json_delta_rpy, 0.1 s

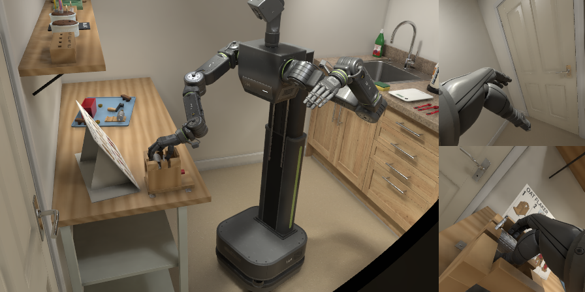R 675 27 127, 38 -19 -91, 84 -34 42, 43, tips 13 12 105, 20 67 106, 5 67 105, -8 34 55, -18 33 50. L 390 502 450, 57 -25 -79, -79 -45 -42, 81, tips 13 10 103, 18 -89 104, 3 -90 105, -11 -90 102, -24 -88 86. Base. Camera 1374 1240 924, -57 -68 -47, -78 63 2

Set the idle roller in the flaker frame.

{"right": {"position": {"x": -1.7, "y": -0.1, "z": 10.1}, "rotation": {"roll": 0.4, "pitch": 0.2, "yaw": 0.0}, "grip": 0.57, "thumb": {"thumb_x": 0.0, "thumb_y": -2.5, "thumb_z": 0.0}, "index": {"index_x": 0.0, "index_y": 2.2, "index_z": 0.0}, "middle": {"middle_x": 1.1, "middle_y": 2.8, "middle_z": -0.1}}}
